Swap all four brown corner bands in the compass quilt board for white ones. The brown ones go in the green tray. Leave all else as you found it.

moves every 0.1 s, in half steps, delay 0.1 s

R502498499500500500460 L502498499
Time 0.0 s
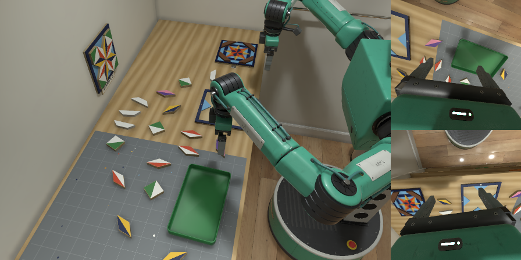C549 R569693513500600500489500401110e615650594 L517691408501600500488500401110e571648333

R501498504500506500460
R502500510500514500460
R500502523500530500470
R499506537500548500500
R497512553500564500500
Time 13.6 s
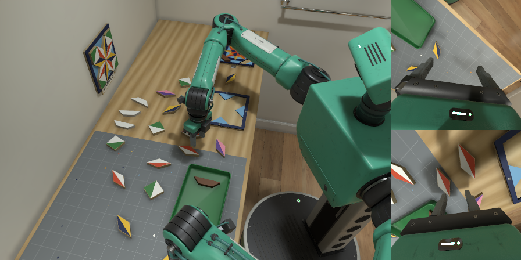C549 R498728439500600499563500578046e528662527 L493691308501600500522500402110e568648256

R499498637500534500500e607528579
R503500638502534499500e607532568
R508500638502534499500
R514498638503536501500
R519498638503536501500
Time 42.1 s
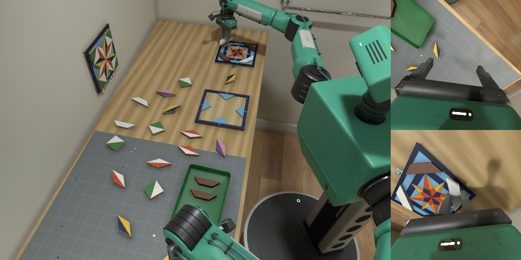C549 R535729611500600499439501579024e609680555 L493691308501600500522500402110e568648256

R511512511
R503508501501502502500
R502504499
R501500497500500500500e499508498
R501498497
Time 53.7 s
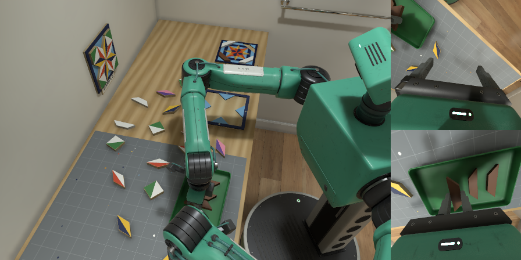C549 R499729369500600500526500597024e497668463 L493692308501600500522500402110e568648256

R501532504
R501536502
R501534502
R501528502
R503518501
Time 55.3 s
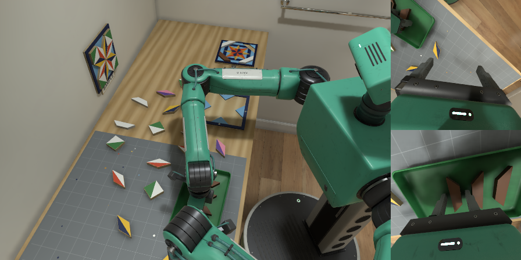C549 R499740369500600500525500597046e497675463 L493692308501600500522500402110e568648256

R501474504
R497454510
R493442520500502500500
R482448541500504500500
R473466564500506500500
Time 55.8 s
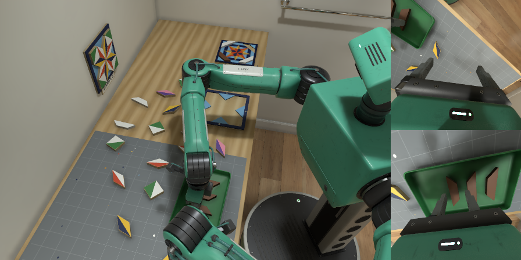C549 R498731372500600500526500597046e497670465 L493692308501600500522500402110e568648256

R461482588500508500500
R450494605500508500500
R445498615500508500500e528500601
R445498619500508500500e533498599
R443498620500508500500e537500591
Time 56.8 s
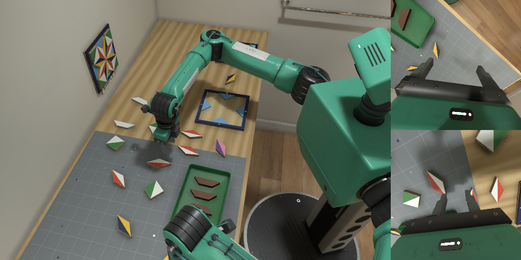C549 R469727430500600499540501592046e513670511 L493691308501600500522500402110e568648256

R443498620501508502500e534498545
R444498618500508500500
R442498618500508500500
R442498618501508502500
R442500618501510502500
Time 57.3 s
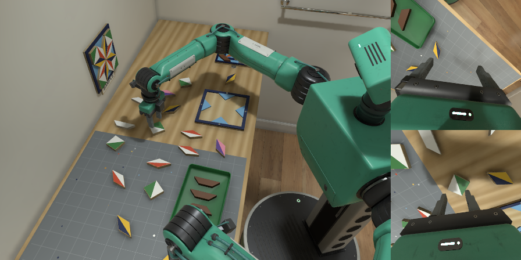C549 R453728462500600499547500588046e523671523 L493691308501600500522500402110e568648256

R444502618501510502500
R445506615500508500500
R448510610500508500500e493502494
R454512593501508502500e489500489
R464510574503506501500
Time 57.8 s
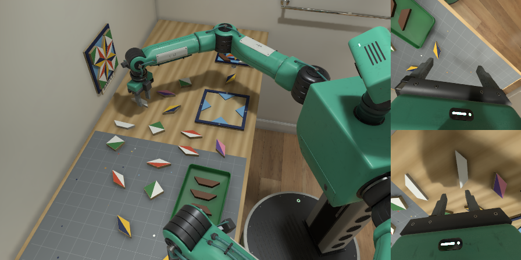C549 R438730493501600499554501584046e526672526 L492691308501600500522500402110e568648256

R475506548503504501500
R485500529
R494498513501502502500
hold
hold
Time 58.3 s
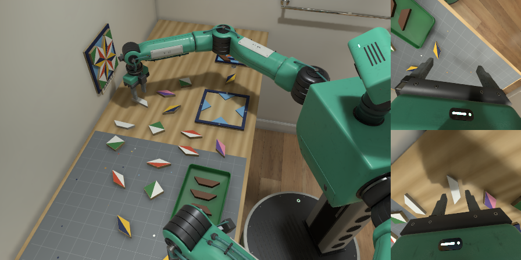C549 R433731503500600500556500583046e524673525 L492691308501600500522500402110e568648256

hold
hold
hold
R504496494
hold
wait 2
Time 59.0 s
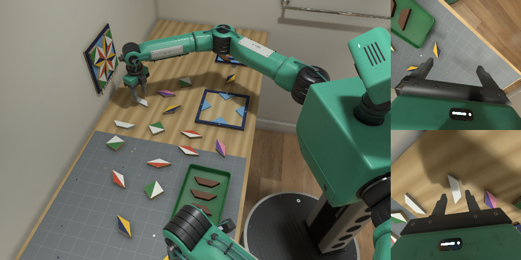C549 R433731502500600500556500583046e524673525 L492691308501600500522500402110e568648256

R502506499500498500500
R501516497500496500500
R501526497500496500500
R502530499
R504528499500498500500
R504522499
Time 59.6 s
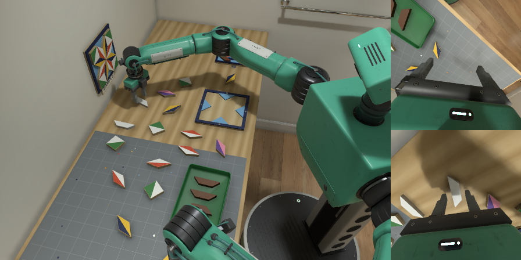C549 R433737502500600500554500584046e524675524 L492691308501600500522500402110e568648256

R502514499
R502506499
R501500497
hold
hold
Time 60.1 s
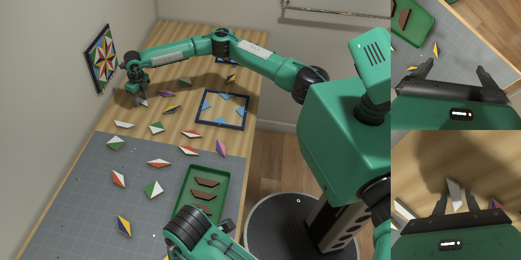C549 R433741502500600500554500584046e524676524 L492691308501600500522500402110e568648256

hold
R504496499501500502460
R504496499501500502460
R502498499500500500462
R502498499
hold
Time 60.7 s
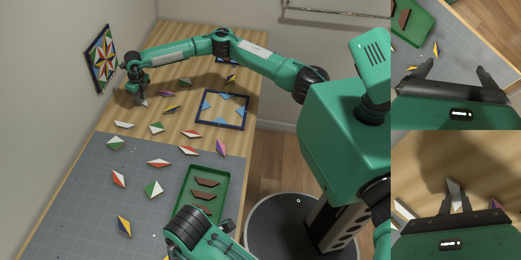C549 R433741502500600500554500584024e524676524 L493691308501600500522500402110e568648256

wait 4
R503498501
hold
hold
hold
R504488499
R504472500
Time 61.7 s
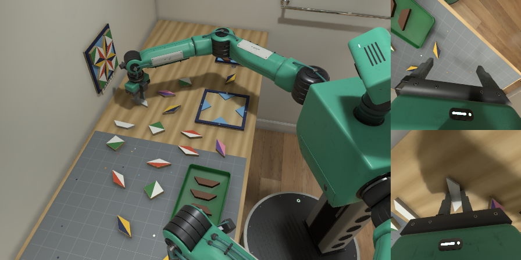C549 R433741502500600500554500584024e524676524 L493691308501600500522500402110e568648256

R510450503
R519436510500502500500
R538442526500504500500
R557460542500506500500
R578480558500508500500
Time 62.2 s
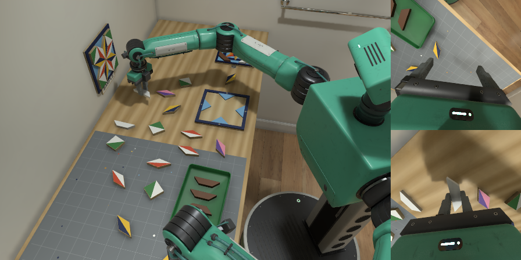C549 R438728506500600500555500583024e528672528 L492692308501600500522500402110e568648256

R595492571499508498500
R605498578499508498500
R608500581500510500500
R608500581500510500500
R608498581499510498500
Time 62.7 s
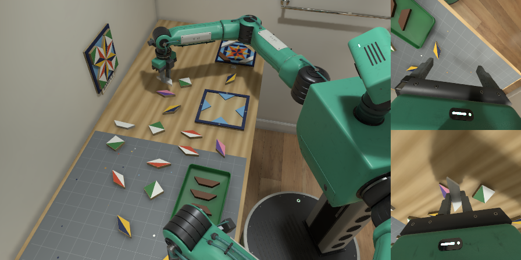C549 R464727526499600500562500578024e553674545 L493691308501600500522500402110e568648256

R608498581499510498500
R608498581500510500500
R610498580500508500500e607512521 Le496502501
R608498581499508498500e604516514
R608500581499510498500e599516507
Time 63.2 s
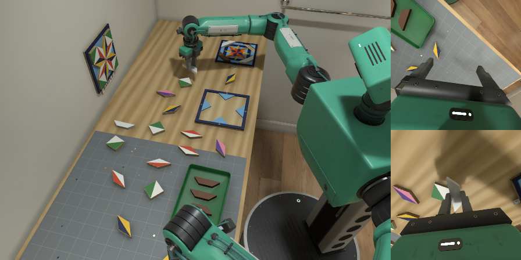C549 R492727548499600500569501573024e583676555 L493691308501600500522500402110e568649256

R608500581502510499500e597514502
R608498581500510500500e593512497
R610498580500510500500e589512492
R608498581500510500500e587506488
R608498581500508500500e578506485
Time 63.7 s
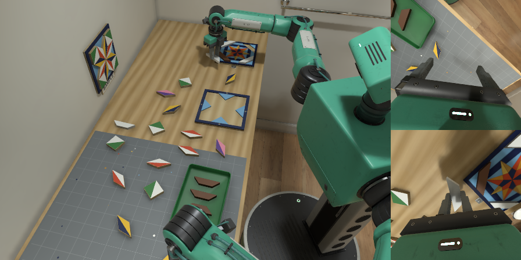C549 R521727571500600500575501566024e611680554 L493691308501600500522500402110e568649256

R608498581500508500500e575504482
R608498581502510499500e566502481
R608500581502510499500e556502483
R605500580500510500500e547500484
R599504574500510500500e539502485
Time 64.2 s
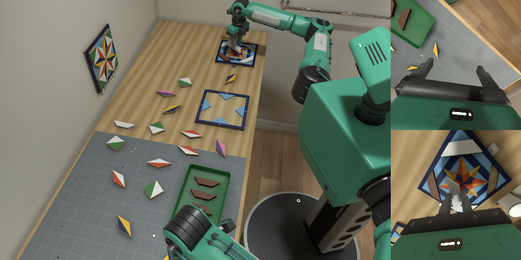C549 R549727593500600500580501560024e630681550 L493692308501600500522500402110e568649256

R589508565502508499500e533504485
R569516551502506499500
R550518536500506500500
R529516521
R514512508
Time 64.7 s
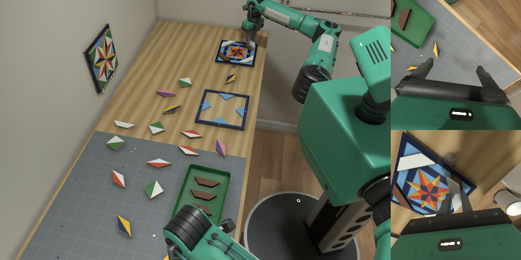C549 R568731607500600499584501554024e638682546 L493692308501600500522500402110e568648256

R504508500502500499500
R502504499
hold
hold
hold
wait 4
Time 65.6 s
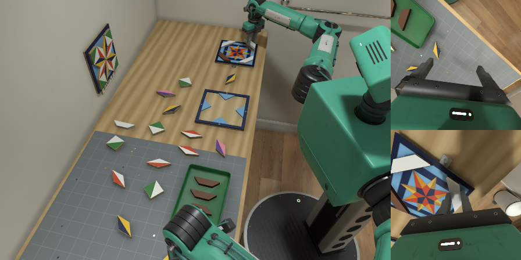C549 R568733608500600500584500554024e639682546 L492691308501600500522500402110e568648256

R501504497
R501510497
R501512497
R502512499500502500500
R502510499
R502506499
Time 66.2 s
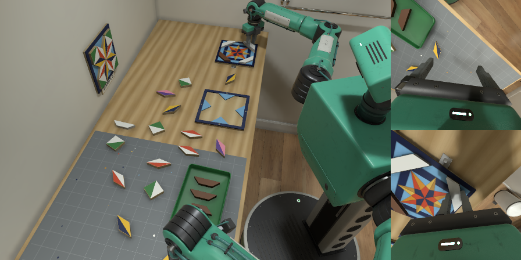C549 R568736608500600500584500554024e639683546 L493691308501600500522500402110e568648256

R503504497
R503504497
R502502499
R502500499
hold
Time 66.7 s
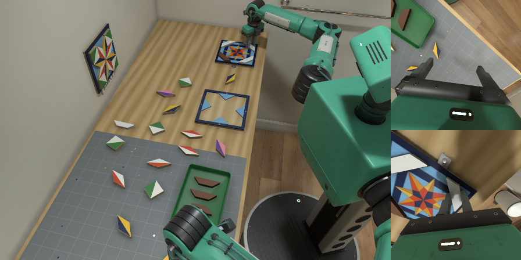C549 R568738608500600500585500553024e639683546 L493691308501600500522500402110e568648256

hold
R502500499500500500522
hold
hold
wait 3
R502490499e498506501
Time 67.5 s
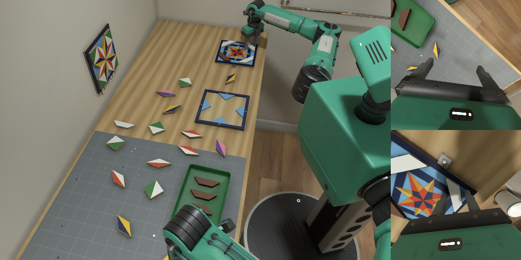C549 R568738608500600500585500553046e639683546 L492691308501600500522500402110e568648256

R501482497
R495470493
R487460488
R468466478
R450476465e476496511
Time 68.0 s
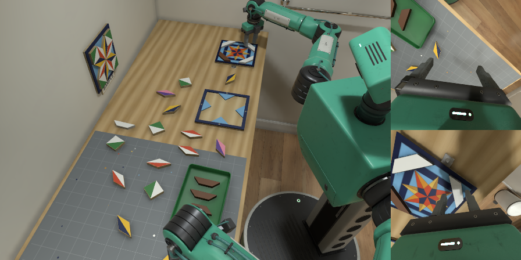C549 R567733607500600500585500553046e638682546 L493691308501600500522500402110e568649256

R428488452e468506512
R412494444e457502516
R406496438e448496520
R407498437e443496520
R419496445e448498516
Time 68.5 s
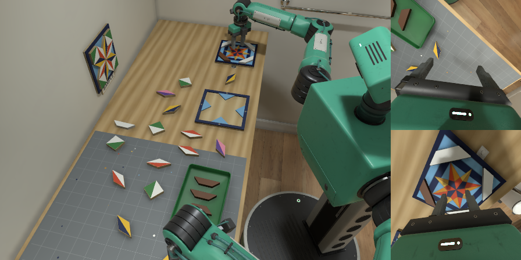C549 R547730594500600500585500553046e629682550 L492692308501600500522500402110e568649256

R436496456e457496512
R456498470e467500508 Le500500500
R474496482
R490496491
hold
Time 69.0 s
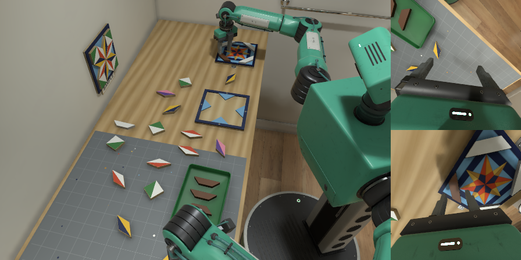C549 R531729584500600500585500553046e619681553 L492691308501600500522500402110e568648256

hold
R502498499500498500500
hold
hold
R502504499
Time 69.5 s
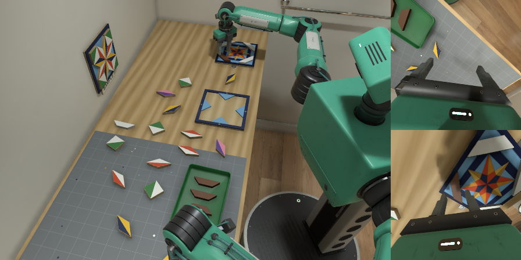C549 R530730584500600500584500554046e619681553 L493691308501600500522500402110e568649256

R503512501
R503522501
R502526499
R502524499
R502518499
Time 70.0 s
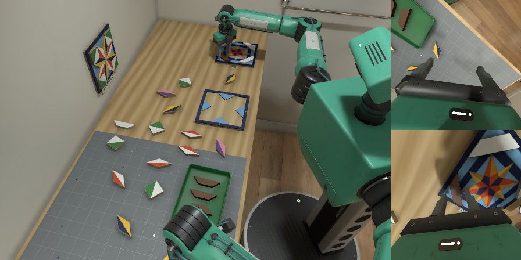C549 R530734584500600500584500554046e619681553 L492691308501600500522500402110e568649256

R502512499
R502506499
hold
hold
R501496497500500500460
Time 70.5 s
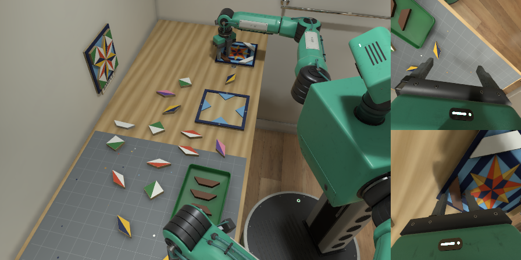C549 R530738584500600500584500554046e619681553 L492691308501600500522500402110e568649256

R501496497500500500460
R502498499500500500460
hold
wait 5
R504500499
Re502506499
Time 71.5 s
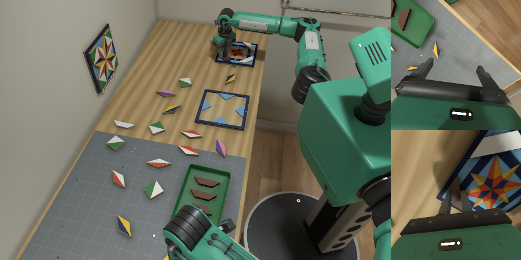C549 R530738584500600500584500554024e619681553 L493691308501600500522500402110e568649256

hold
hold
R502490499
R502478499
R498460490501494502500
